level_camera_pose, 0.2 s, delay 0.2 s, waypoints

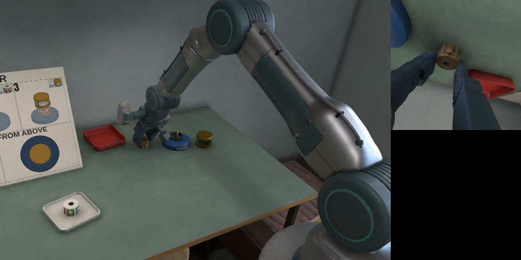R -117 682 1103, -31 84 44, -82 0 -58, 34. Base. Camera 1553, 5 50 87, 99 -11 0
R471670526469584544418500442034 B500500500

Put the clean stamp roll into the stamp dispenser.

R471671526469584544418500442052
